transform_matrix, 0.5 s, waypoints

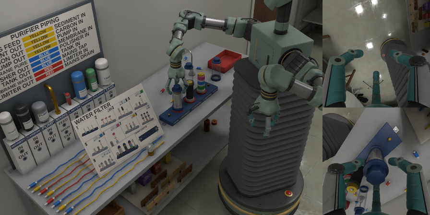R 511 -156 965, 0 1 -100, 71 -71 0, 64, tips 0 -39 146, 35 20 147, -34 20 146. L 346 434 1121, 1 0 -100, 64 -77 1, 69, tips 0 43 147, 37 -21 147, -37 -21 147. Base. Camera 972 1310 2017, -19 -77 -60, -96 29 -6
right matrix: 0.705 0.709 0.000 0.511 0.709 -0.705 0.006 -0.156 0.004 -0.005 -1.000 0.965; gripper: 0.064; thumb: 0.000 -0.039 0.146; index: 0.035 0.020 0.147; middle: -0.034 0.020 0.146
left matrix: 0.766 0.643 0.006 0.346 0.643 -0.766 -0.003 0.434 0.003 0.006 -1.000 1.121; gripper: 0.069; thumb: 0.000 0.043 0.147; index: 0.037 -0.021 0.147; middle: -0.037 -0.021 0.147
base: 0.000 0.000 0.000

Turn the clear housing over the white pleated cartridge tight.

right matrix: 0.708 0.707 -0.001 0.511 0.707 -0.707 0.006 -0.155 0.004 -0.005 -1.000 0.965; gripper: 0.037; thumb: 0.000 -0.017 0.139; index: 0.007 0.004 0.136; middle: -0.008 0.005 0.136
left matrix: 0.766 0.643 0.007 0.346 0.643 -0.766 -0.002 0.434 0.004 0.006 -1.000 1.121; gripper: 0.070; index: 0.037 -0.022 0.147; middle: -0.037 -0.022 0.147
